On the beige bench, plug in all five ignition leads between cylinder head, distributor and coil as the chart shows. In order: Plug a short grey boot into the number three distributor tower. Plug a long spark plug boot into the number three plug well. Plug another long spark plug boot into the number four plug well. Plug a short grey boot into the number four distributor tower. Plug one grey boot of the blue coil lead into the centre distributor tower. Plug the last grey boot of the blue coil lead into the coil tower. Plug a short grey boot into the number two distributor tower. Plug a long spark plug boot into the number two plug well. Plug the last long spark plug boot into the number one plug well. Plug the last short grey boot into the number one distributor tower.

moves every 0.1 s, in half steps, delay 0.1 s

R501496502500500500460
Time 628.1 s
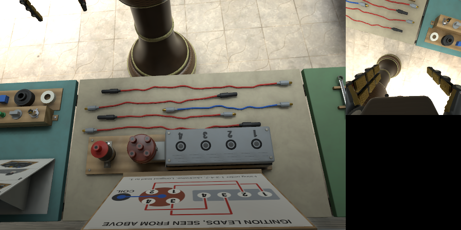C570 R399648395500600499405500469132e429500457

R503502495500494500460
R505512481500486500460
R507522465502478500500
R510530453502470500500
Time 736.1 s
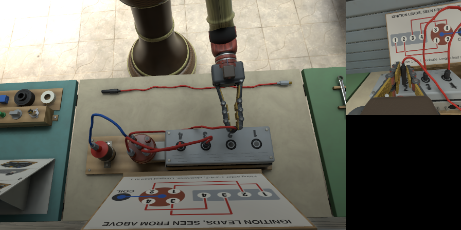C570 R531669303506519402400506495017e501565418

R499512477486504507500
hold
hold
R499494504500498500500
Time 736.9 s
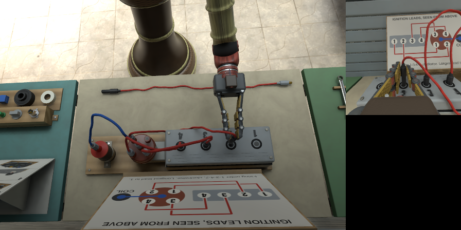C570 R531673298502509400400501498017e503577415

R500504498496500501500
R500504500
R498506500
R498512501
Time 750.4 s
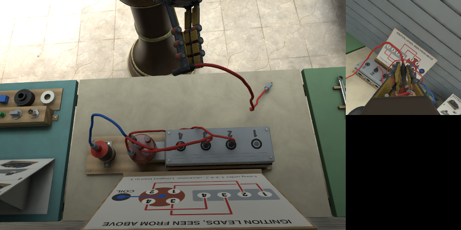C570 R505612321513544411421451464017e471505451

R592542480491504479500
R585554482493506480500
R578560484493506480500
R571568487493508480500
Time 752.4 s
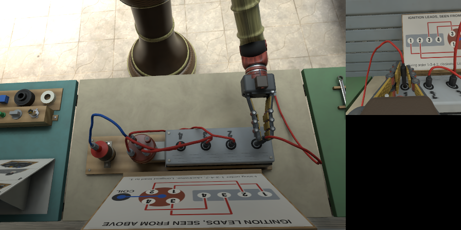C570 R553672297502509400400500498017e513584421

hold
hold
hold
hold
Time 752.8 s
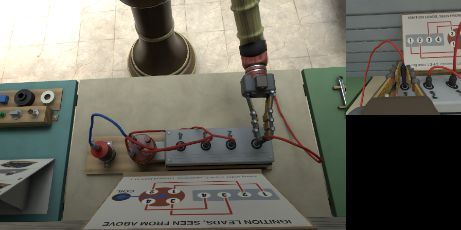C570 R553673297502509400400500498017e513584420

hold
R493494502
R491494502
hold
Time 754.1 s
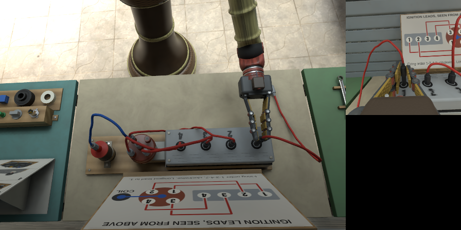C570 R552675298502507400400501498017e513588420

R495530503
R496530501
R496532501
R493532502
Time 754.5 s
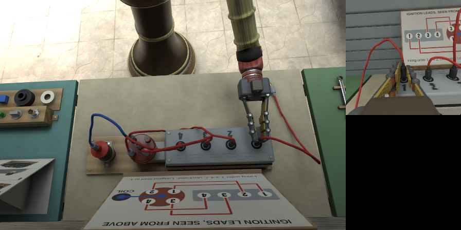C570 R552680298502506400400502499017e513594420

R493536502
hold
hold
R495504503
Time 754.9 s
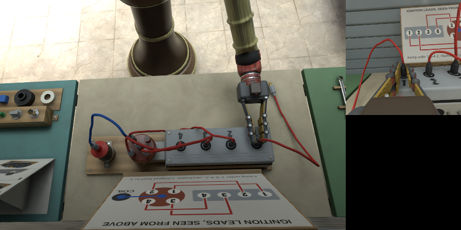C570 R552684298502505400400502498017e513598420

R493498502
R493492502
R493488504
hold
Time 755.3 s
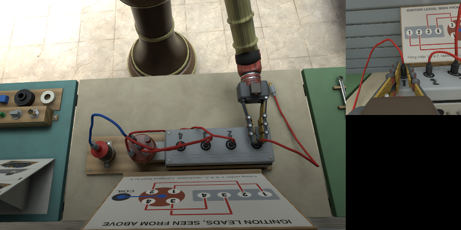C570 R552684298502507400400501498017e513595420

hold
R495492505
R495494505500500500510
hold
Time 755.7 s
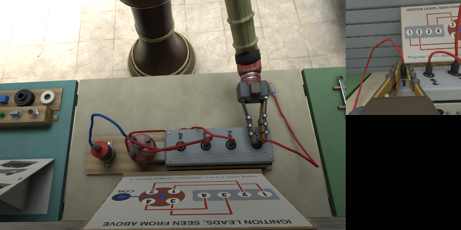C570 R552684298502507400400501498017e513595420

hold
hold
hold
R498496500
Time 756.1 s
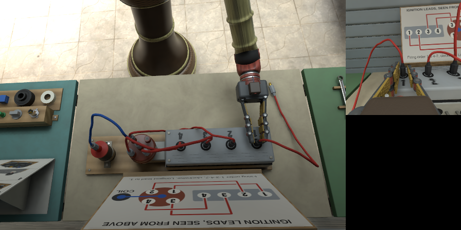C570 R551683298502507400400501498027e512595420

hold
hold
Re494524507
Re493532513
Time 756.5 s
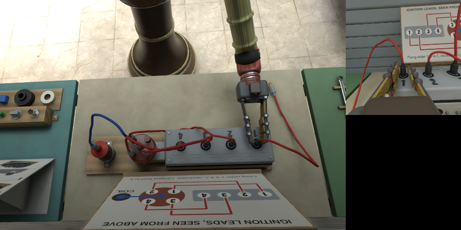C570 R552684298502507400400501498027e512596421

R497492512502500500500e494518515
R501486529505498503500
R502480540512492503500
R504480540520486503500
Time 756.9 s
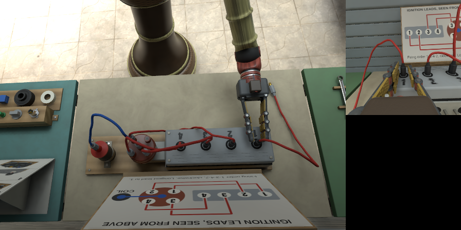C570 R552682302503510401400500497027e511590424

R504472532526482502500
R507470529531480501500
R511468530531480499500
R516464529531480499500
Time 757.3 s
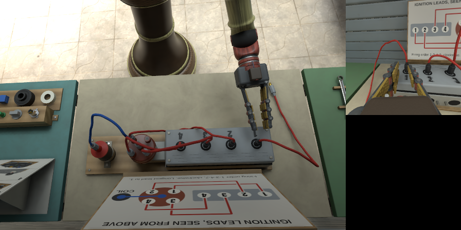C570 R554677309517529406401500483027e506570426

R517462529533478500500
R521460532533478500500
R524462535531478501500
R528464536530478505500
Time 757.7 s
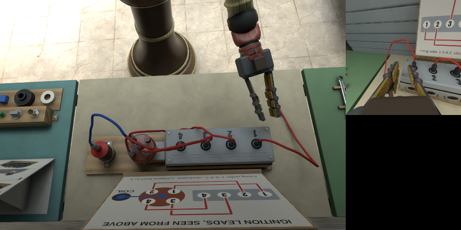C570 R559670315530549418405505468027e501553429

R532472539531478508500
R534482544530476512500
R534494544527478515500
R529506542527482517500
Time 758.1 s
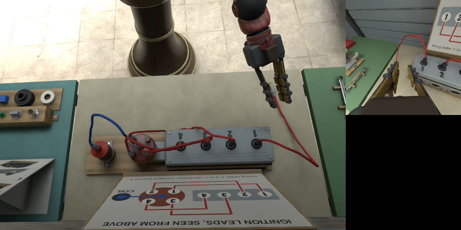C570 R567665324538567436411507454027e500545432

R528520544529488517500
R528528544532496514500
R527534542534506511500
R519540540534510511500
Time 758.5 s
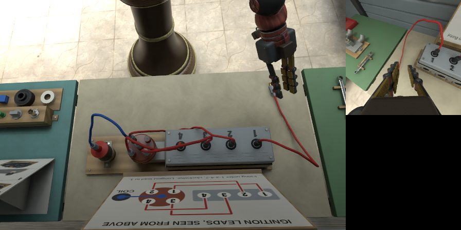C570 R573671333533583455413507450027e505547431

R516542537532510512500
R514542534532512514500
R513544532532512514500
R511546532532512514500
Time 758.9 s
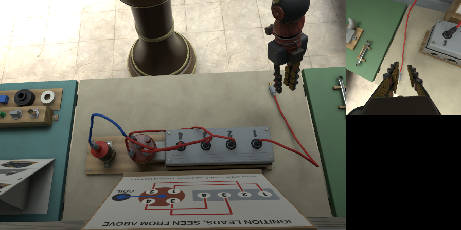C570 R577681341520595474409509460027e512557427

R509548529529512515500
R508550527529514515500
R506550524527514515500
R503548521525514515500
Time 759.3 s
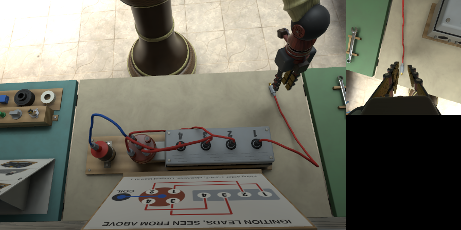C570 R580693346507600495404505471027e518575422

R500544518519512513500
R496540516513508507500
R497530512505504503500
R496512507e499572504
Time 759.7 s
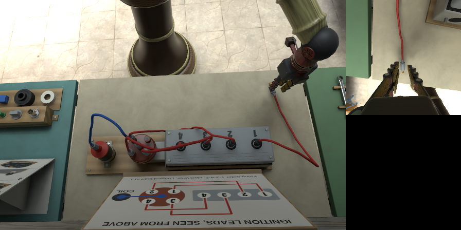C570 R581703349498600508402500479027e521592420

Re499554504
hold
hold
R497508503
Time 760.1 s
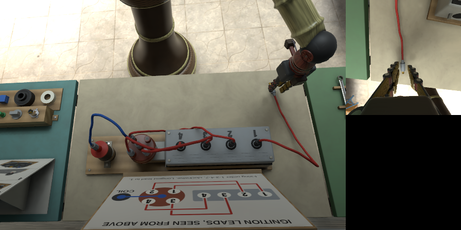C570 R581704350498600508402500479027e520595420

R499520506
R498528508500502500500
R498528508
R496524507
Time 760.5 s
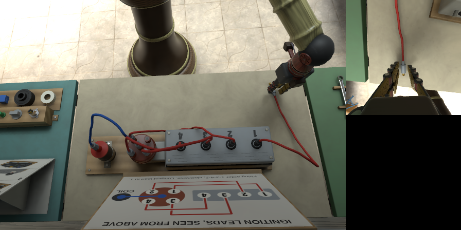C570 R581709350498600509402500480027e521601420

R495514505
R495504505
hold
hold
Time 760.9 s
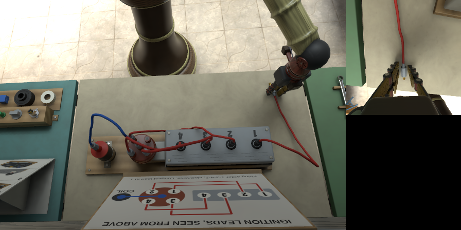C570 R581713350498600508402500480027e521603421

R495496505500500500473
hold
hold
hold
hold
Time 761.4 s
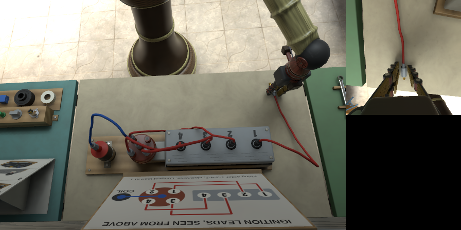C570 R581713350498600508402500480024e521603421

hold
hold
R494496507
R494492507
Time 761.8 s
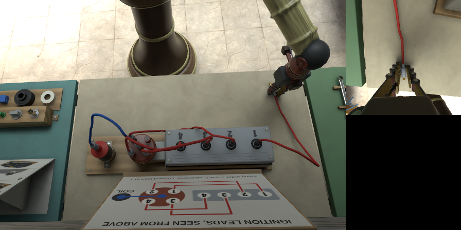C570 R581713350498600508402500480017e521603421

R490472506499500498500
R485450502497500497500
R475436502493500496500
R466442504491498496500
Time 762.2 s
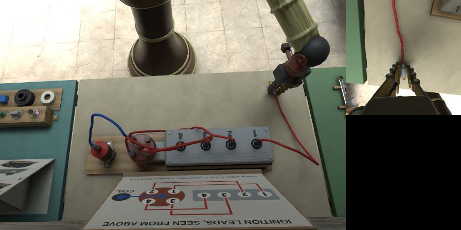C570 R580707350500600506402501480017e519589421

R462444503489498493500
R454444501489498493500
R444446501485500492500
R436446501484500490500
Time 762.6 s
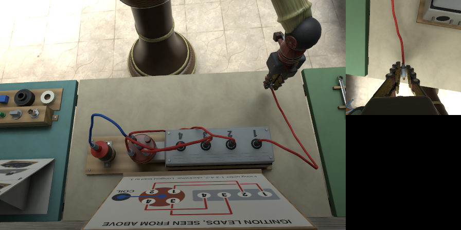C570 R571696350505600497402504478017e512568425

R423444502482500489500
R411442501480500491500
R403446501478502490500
R402452498478502490500
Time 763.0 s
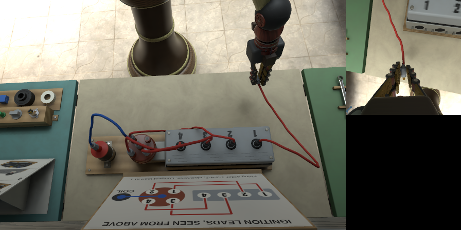C570 R557686350513598484403509477017e502552430

R400458496477504492500
R398460495475504492500
R398464495473506493500
R398468495473506493500
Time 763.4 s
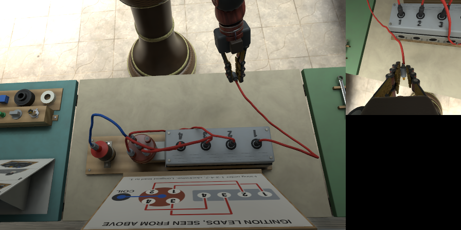C570 R532676348520591464403513478017e484535439

R413476495476508496500
R423480493480508497500
R430484491482508498500
R420486490480508497500
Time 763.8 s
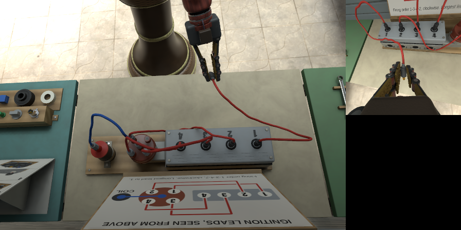C570 R515671347520583448403512481017e475532444

R408484487476510498500
R398484487473512500500
R393486484471514501500
R392490477468514502500
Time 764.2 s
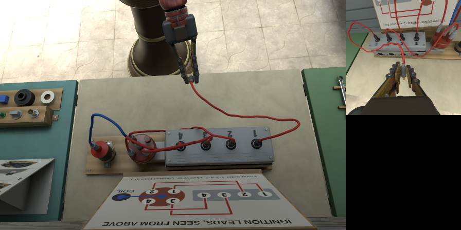C570 R498669344518574435402511485017e469532446

R394494472466514504500
R398498464466514506500
R404502455466516506500
R415506446464514505500
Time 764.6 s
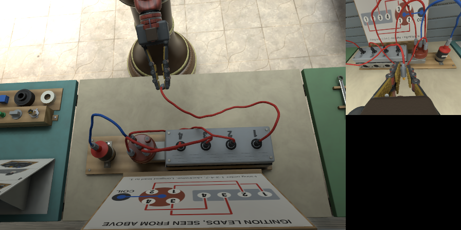C570 R473668336509554416400507493017e459540442

R431512438463510507500
R454514429461508509500
R476512424461506507500
R491510430466502504500
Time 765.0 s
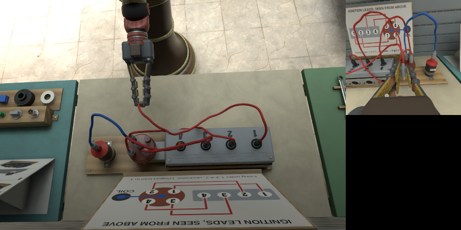C570 R461671321502529404400501499017e457559432

R501506438475500502500
R509500449483498502500
R515496454487498501500
R517496463492498500500
